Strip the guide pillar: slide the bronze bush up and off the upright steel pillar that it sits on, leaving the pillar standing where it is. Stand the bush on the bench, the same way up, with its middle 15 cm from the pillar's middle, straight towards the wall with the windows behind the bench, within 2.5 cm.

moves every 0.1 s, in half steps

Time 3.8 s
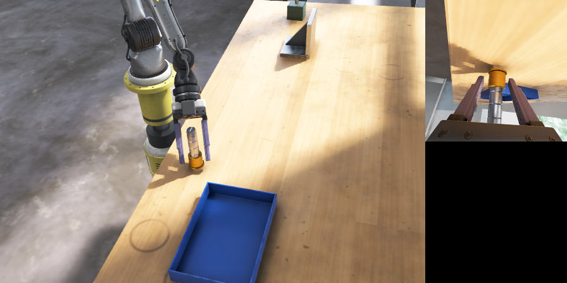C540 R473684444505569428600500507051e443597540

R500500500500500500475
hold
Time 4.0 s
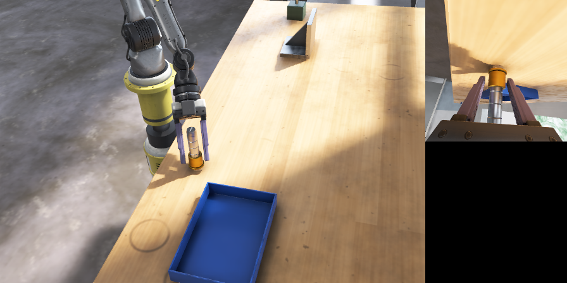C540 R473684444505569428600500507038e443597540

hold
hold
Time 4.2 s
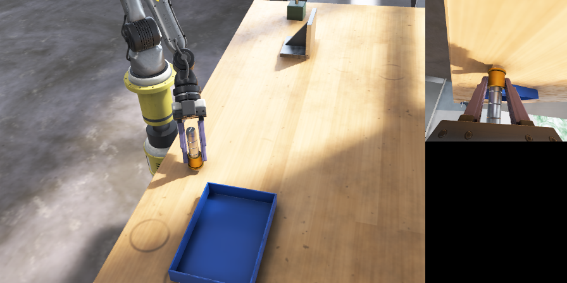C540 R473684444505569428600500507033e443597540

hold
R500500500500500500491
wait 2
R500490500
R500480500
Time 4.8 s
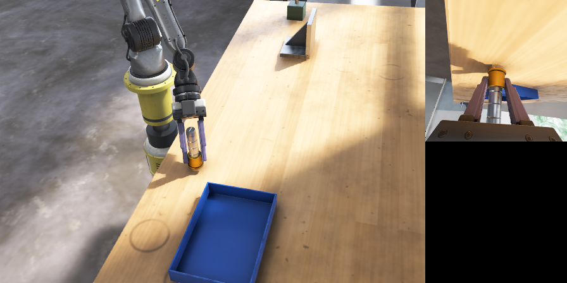C540 R473684444505569428600500507033e443596540

R500466500
R500456500
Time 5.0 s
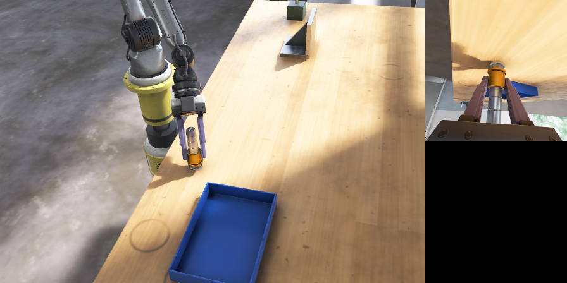C540 R473680444505569428600500507033e442593541

R500450500
R500448500
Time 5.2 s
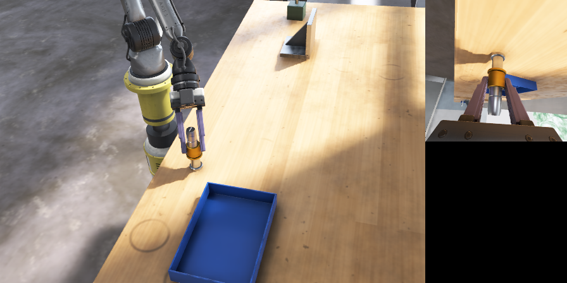C540 R473675444505569428600500507033e442589542

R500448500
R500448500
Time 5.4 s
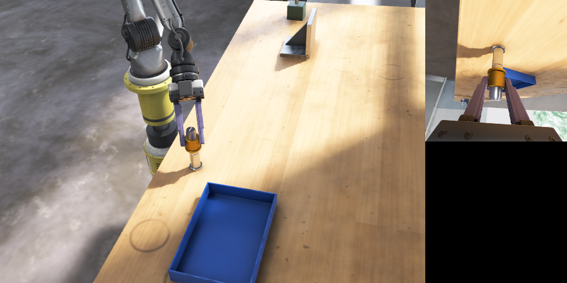C540 R473669444505569428600500507033e441585543

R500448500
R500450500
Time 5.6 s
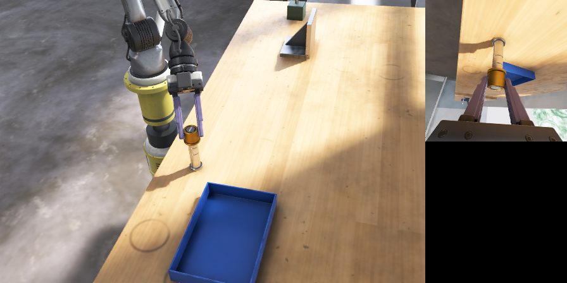C540 R473664444505569428600500507033e441581544

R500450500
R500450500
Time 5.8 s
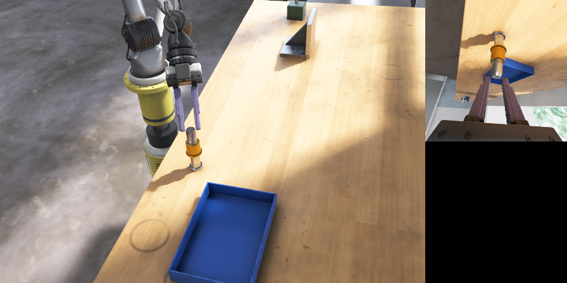C540 R473658444505569428600500507024e440578545

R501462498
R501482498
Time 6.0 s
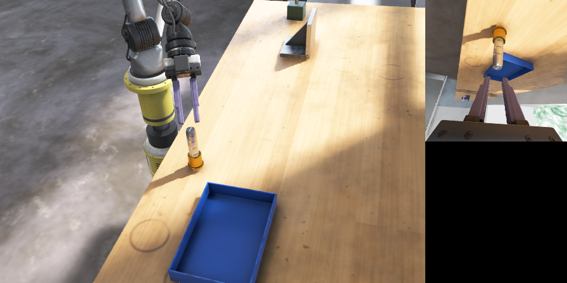C540 R473653444505569428600500507024e440575546

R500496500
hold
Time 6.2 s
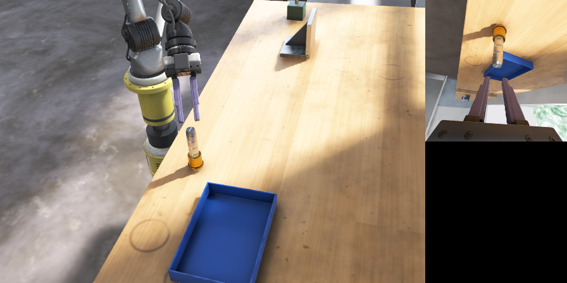C540 R473653444505569428600500507024e440575546

R500500500500500500529
hold
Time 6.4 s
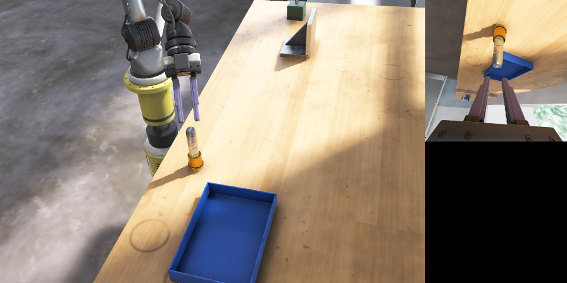C540 R473653444505569428600500507030e440575546

hold
hold
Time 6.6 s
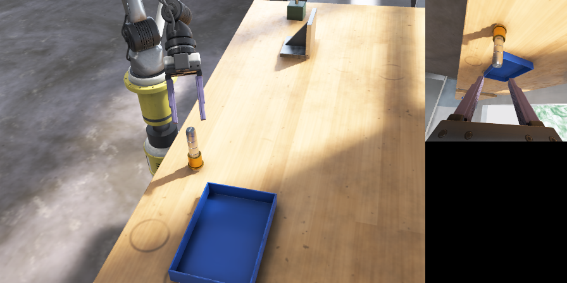C540 R473653444505569428600500507053e440575546

hold
R500512500
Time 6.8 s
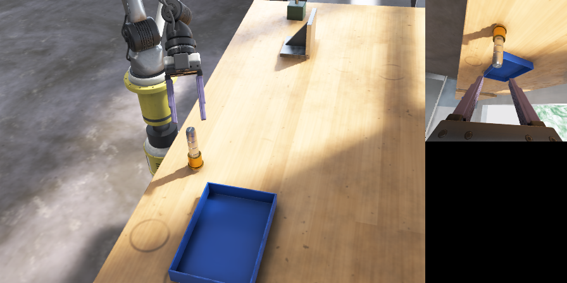C540 R473653444505569428600500507053e440575546

R500526500
R501550498
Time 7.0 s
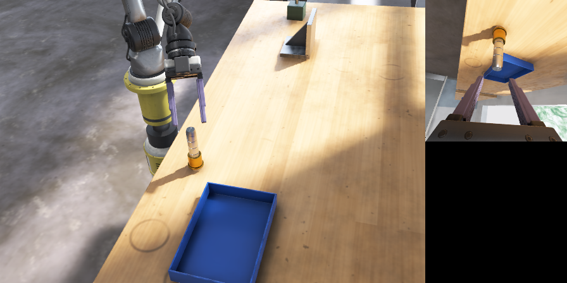C540 R473656444505569428600500507053e440577545

R501572498
R498586499
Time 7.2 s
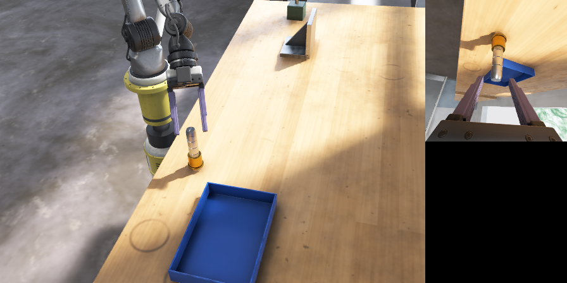C540 R473663443505569428600500507053e441581543

R500586500
R500578500
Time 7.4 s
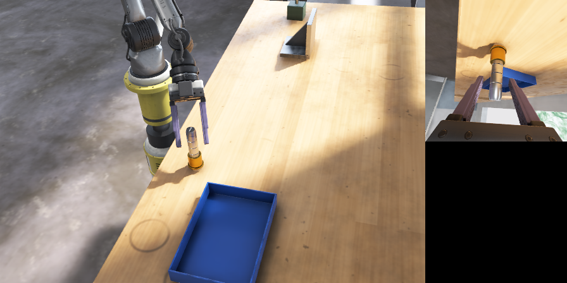C540 R473673443505569428600500507053e442588542

R500566500
R499548502
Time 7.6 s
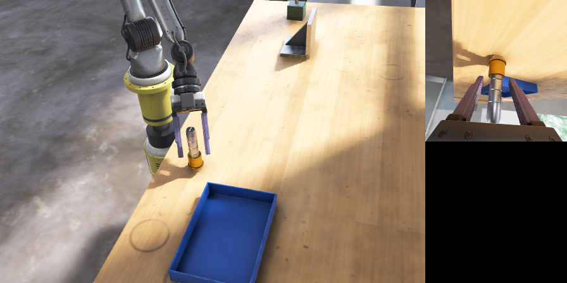C540 R473680443505569428600500507053e442594541

R499530502
R500514500
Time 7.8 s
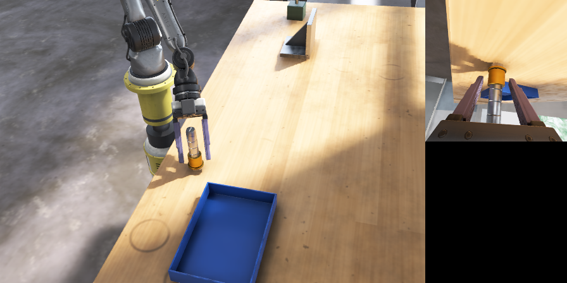C540 R473684443505569428600500507053e443597540

R500506500
hold
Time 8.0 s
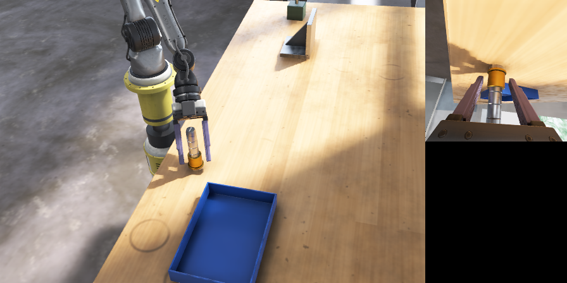C540 R473685443505569428600500507053e443597540

R500500500500500500473
hold
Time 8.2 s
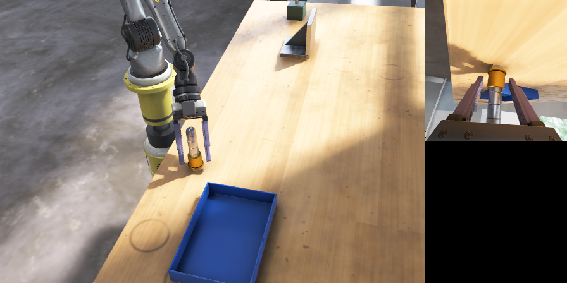C540 R473685443505569428600500507046e443597540

hold
hold
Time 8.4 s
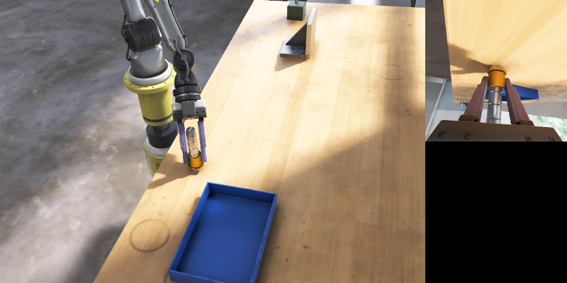C540 R473685443505569428600500507032e443597540

hold
R500500500500500500492
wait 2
R500492500
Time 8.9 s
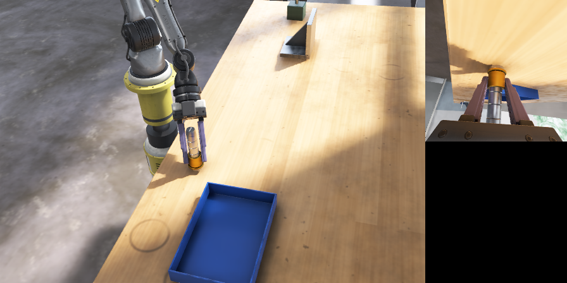C540 R473685443505569428600500507032e443597540

R500480500
R500466500
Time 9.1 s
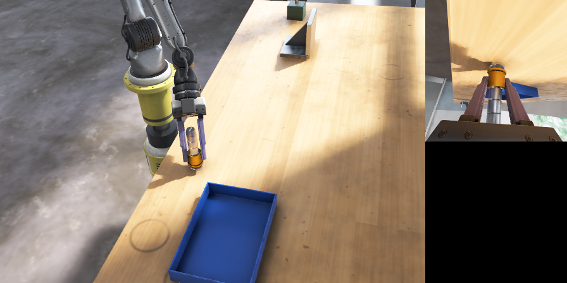C540 R473683443505569428600500507032e442596541

R500454500
R500450500
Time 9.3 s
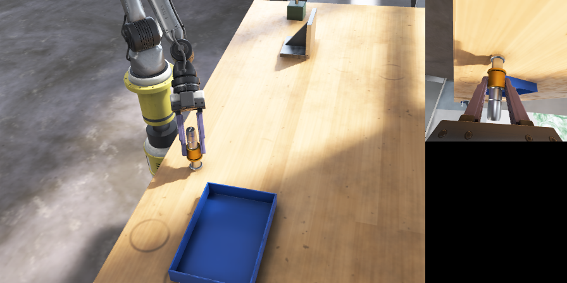C540 R473677443505569428600500507032e442592541

R500448500
R500448500
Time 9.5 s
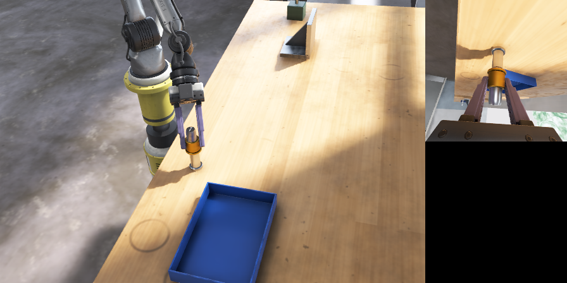C540 R473671444505569428600500507032e442588542

R500448500
R500448500
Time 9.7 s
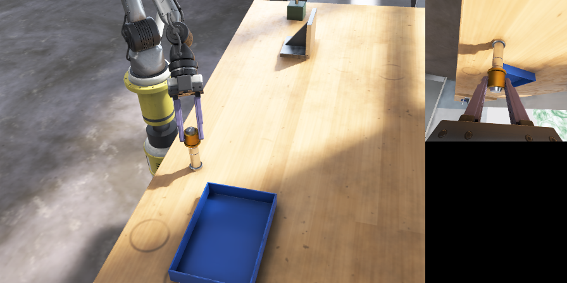C540 R473667444505569428600500507032e441584543

R501448498
R501450498
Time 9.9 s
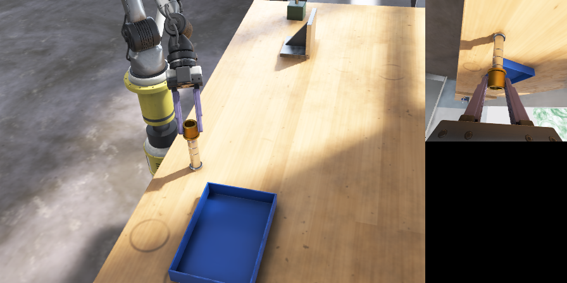C540 R473660443505569428600500507032e441580544

R500450500
R500458500
